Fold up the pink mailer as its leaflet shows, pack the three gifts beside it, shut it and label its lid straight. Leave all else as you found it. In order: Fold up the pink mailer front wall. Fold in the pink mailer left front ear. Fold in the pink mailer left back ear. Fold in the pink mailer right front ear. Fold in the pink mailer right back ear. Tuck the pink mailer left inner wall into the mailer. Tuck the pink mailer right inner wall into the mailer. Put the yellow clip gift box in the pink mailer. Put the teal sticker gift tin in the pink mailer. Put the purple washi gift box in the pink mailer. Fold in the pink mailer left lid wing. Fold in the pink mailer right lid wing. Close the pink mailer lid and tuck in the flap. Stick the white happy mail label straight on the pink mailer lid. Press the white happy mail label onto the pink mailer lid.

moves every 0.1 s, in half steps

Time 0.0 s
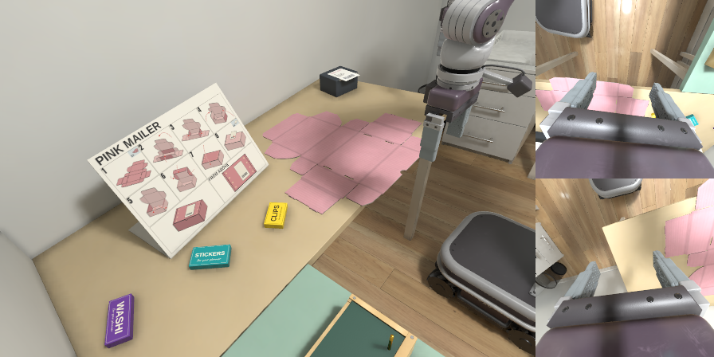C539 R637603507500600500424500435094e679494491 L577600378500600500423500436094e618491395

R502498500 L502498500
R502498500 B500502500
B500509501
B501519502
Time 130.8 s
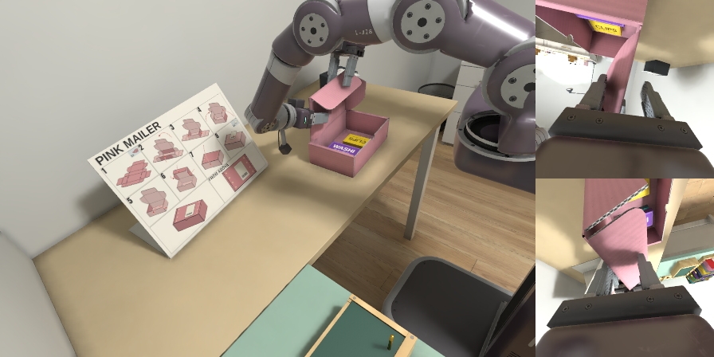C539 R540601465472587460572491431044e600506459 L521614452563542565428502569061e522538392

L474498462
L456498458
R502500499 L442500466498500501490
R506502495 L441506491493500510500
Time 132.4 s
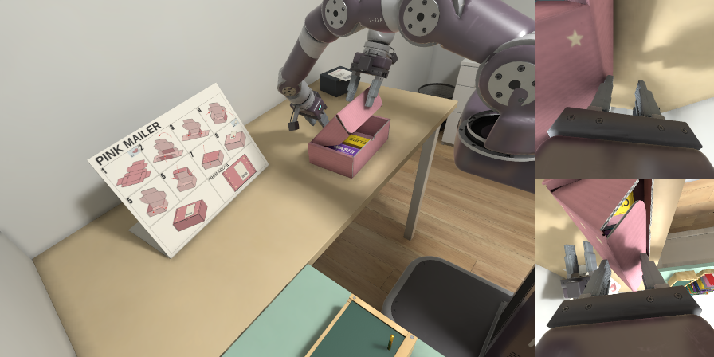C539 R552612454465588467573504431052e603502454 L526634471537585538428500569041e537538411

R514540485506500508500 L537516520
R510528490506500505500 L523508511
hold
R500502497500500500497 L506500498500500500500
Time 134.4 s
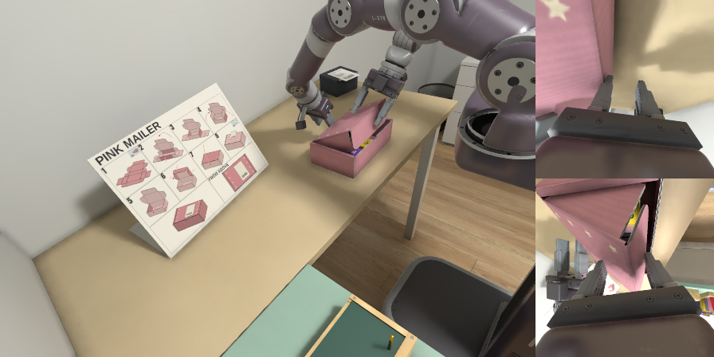C539 R557624451450584480571527436067e605510451 L531636474536585538427500569041e540538414

R508518494510500510500e506522491 L499494496500500500490
R506512495508500507500e500512497 L496466485503498498500e497498500
L495438469507496492490
L502432446500494480500
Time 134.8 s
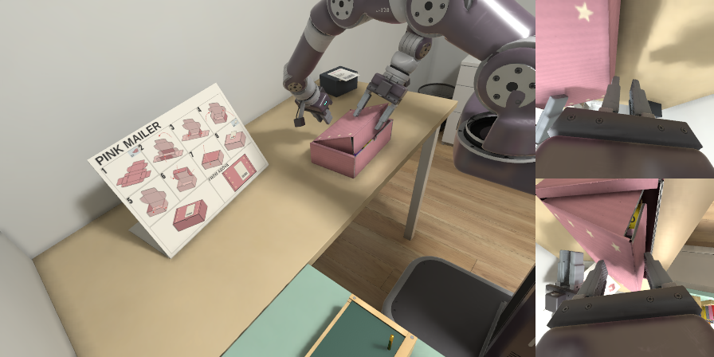C539 R557626451446583484570533437065e606512450 L530628470538583541426501567021e539534410

L511444427490496470490
L518460414484498465500
L525468407483498463490
R502500499 L530474406484498462500
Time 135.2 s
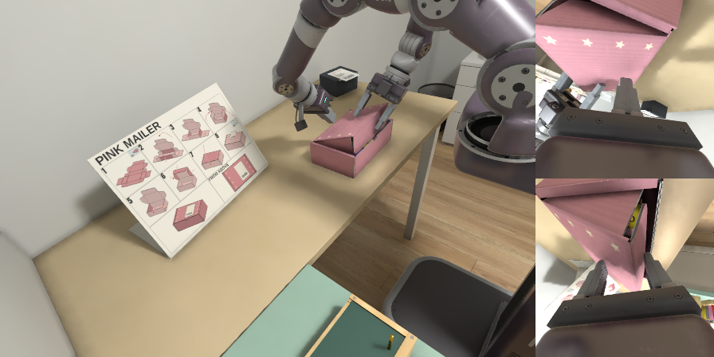C539 R557626451446583483570533437065e606512450 L534620453556575534427525564000e535527403

L531478407485498464500
L532488416489500476500
R503498500499500498515 L532498429
R510488503 L525504454499502498500
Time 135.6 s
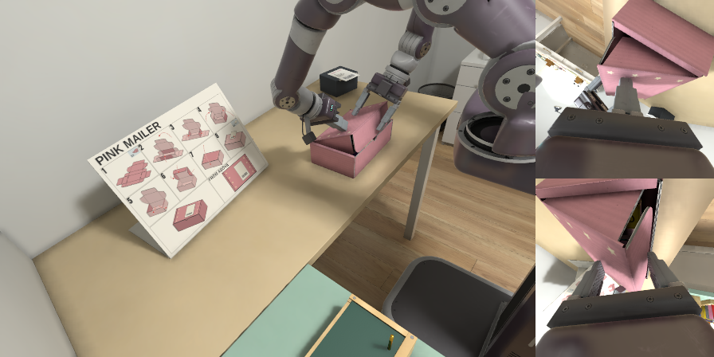C539 R558626451447583483571532437080e606512450 L540619437566569531431538562000e532524396

R519472508500500500500 L513506480502500503500
R530452517 L510514493510500510500
R539440523 L510520493515500516500
R535446521 L511522492516502518500
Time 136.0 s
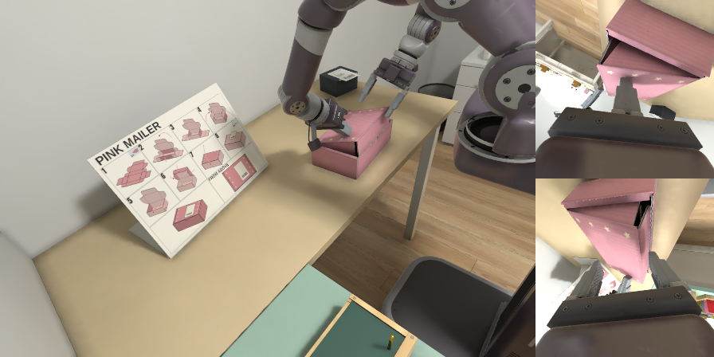C539 R564616455446583483570533437080e612504451 L541622435560571536428528564000e533522394

R526460515 L508522491514502519500
R520468513 L505520494513500518500
R517472512e513486500 L504520495515500516500e494494502
R512482506 L505522496518500517500
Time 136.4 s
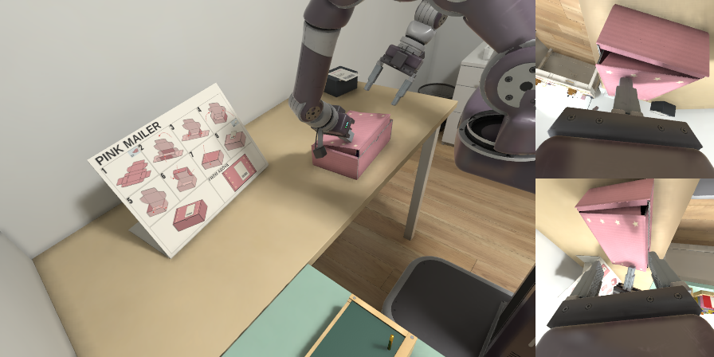C539 R568610458446583483570533437080e618498451 L542627434551574544426512567000e534521393

L506526495517500520500
L505528496511500514500
L502522496506500508500
L502514499
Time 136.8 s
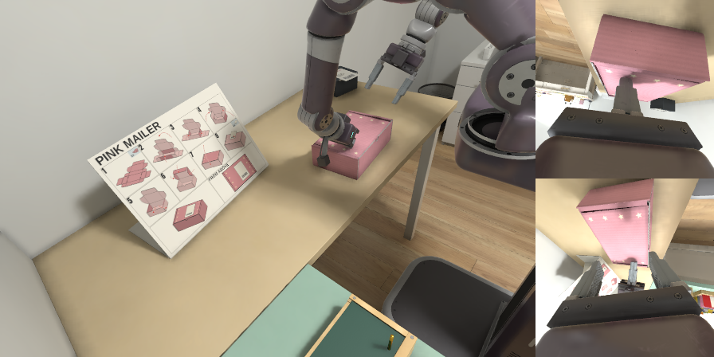C539 R568610458447583483570532437080e618497451 L543631434545574550426500567000e533523393

hold
L502508499
hold
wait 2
R499498498
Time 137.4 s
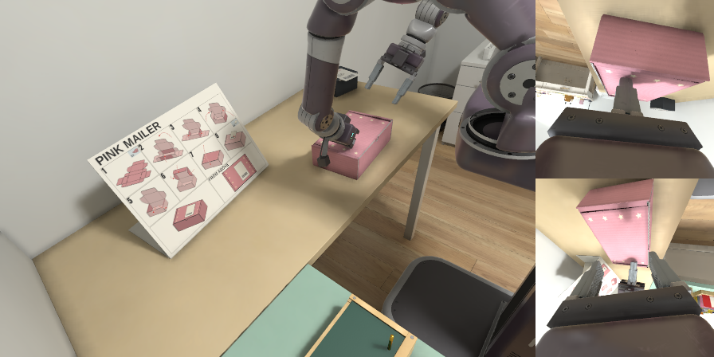C539 R568610458447583483570532437080e618497451 L543631434545574550426500567000e533523393

R497498500
hold
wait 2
L500508500
L497508502 B498500500
